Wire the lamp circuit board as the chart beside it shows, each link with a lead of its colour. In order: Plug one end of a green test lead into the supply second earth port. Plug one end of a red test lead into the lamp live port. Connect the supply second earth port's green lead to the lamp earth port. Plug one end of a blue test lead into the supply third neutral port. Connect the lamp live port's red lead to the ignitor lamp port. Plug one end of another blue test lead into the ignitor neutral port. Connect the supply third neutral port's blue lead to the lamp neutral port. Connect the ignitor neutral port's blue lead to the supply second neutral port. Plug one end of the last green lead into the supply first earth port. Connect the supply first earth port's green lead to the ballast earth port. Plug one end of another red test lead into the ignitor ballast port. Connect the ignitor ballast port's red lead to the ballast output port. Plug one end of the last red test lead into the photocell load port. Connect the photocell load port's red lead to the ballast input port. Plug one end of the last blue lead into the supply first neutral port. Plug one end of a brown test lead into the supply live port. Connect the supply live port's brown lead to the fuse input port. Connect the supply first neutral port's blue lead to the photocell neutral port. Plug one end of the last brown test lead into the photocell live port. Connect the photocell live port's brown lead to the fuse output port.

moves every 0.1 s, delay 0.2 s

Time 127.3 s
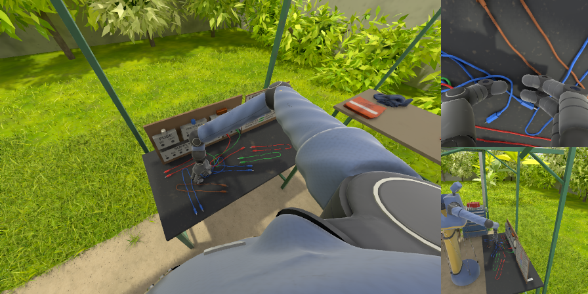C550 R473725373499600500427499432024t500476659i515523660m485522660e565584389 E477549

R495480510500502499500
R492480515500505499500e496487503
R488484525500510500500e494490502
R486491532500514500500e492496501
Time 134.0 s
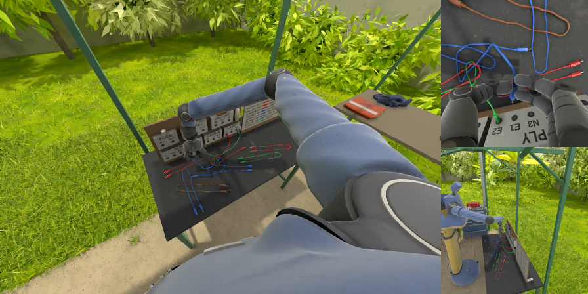C550 R460698394499600503405500470002t500486659i515509660m485512660e559572392 E477549

R484511519501491501500e483505500
R487511521t500509494i500493496m500491495e486507499
R489512517
R493508510t500511494i500492496m500490495
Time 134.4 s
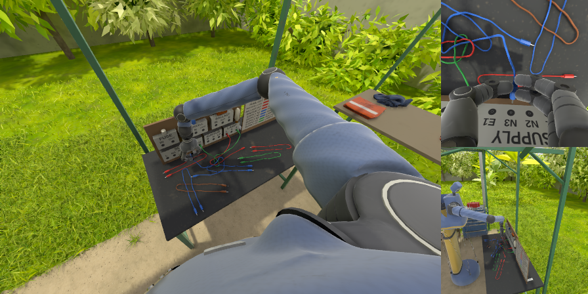C550 R454702400498600504414500449002t500486659i515509660m485512660e552572392 E477549

R496505505
hold
R499499499t500512492i500491494m500488494
hold
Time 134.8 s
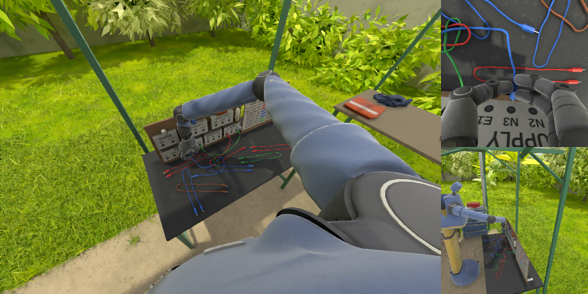C550 R451706405497600504414500449002t500486659i515509660m485512660e550575391 E477549

hold
Rt500513492i500490494m500487494
hold
Rt500514491i500489493m500486493
hold
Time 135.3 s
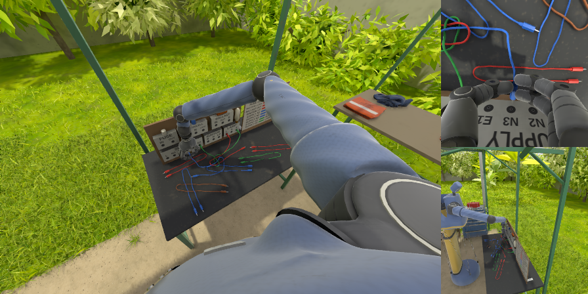C550 R451706405497600504414500449001t500486659i515509660m485512661e550575391 E477549

Rt500516490i500488493m500486492
hold
Rt500516489i500487492m500485491
hold
Rt500517488i500486491m500484491
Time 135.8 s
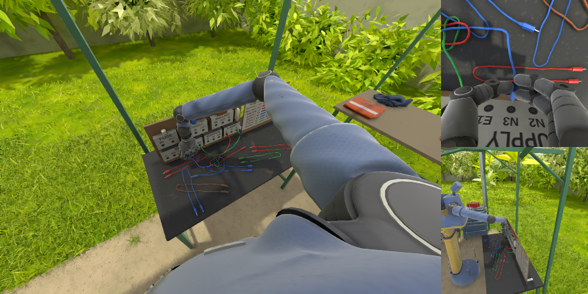C550 R451706405497600504414500449001t500486659i515508660m485512661e550575391 E477549

hold
Rt500518488m500483491
hold
Rt500519487i500485491m500482490
hold
Rt500520486i500484490
Rt500521485i500484489m500481489
R499499500
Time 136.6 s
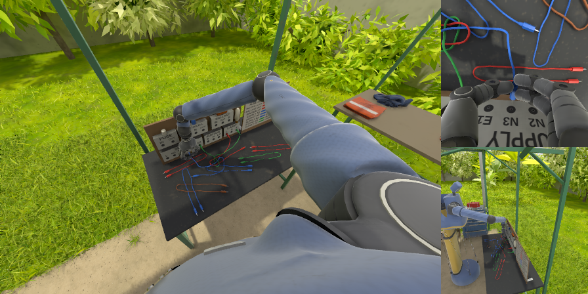C550 R451706405497600504414500449001t500487659i515508661m485511661e550575391 E477549

R498499502500501499500
R496498504500502499500t500522484i500483488m500480488
R495498506500503500500
R496498506
R497499505
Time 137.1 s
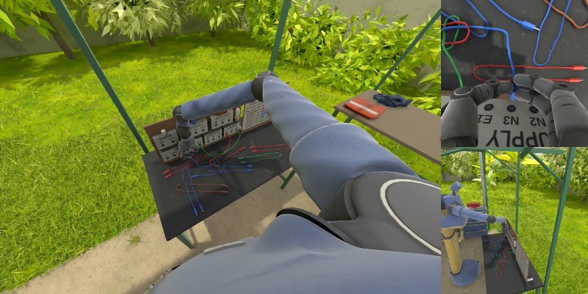C550 R450706406498600504413500451000t500487659i515508661m485512661e548575391 E477549

R497498504
R497498505
R497497503
R497497502
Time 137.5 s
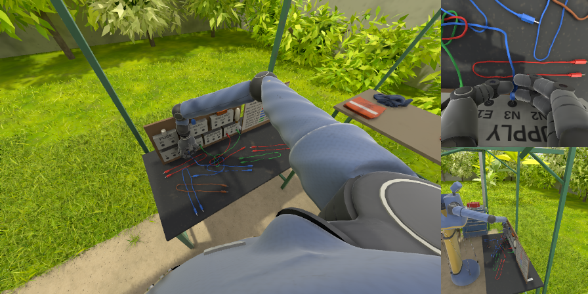C550 R449706409498600504412500452001t500487659i515508661m485512661e547575391 E477549

hold
hold
R497497503
R495496506
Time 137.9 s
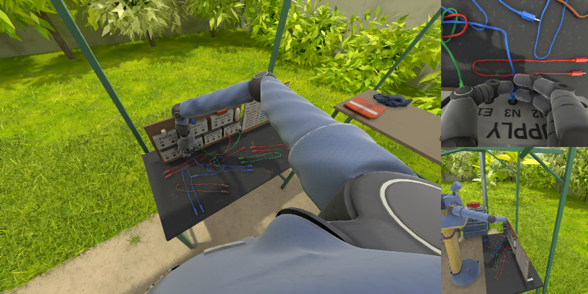C550 R448706410498600504412500452000t500487659i515508661m485512661e547575391 E477549

R494496507
R494496508
hold
hold
